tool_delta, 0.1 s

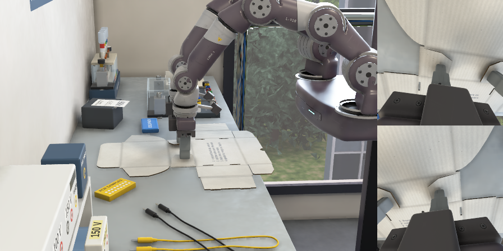R -22 552 1534, 2 100 -8, -8 8 99, 0. L -11 552 1403, -2 100 9, -8 -9 99, 0. Base. Camera 575, 0 32 95, 100 0 0

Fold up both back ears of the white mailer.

R500513464496500500500 L501487464504499500500 B500500500
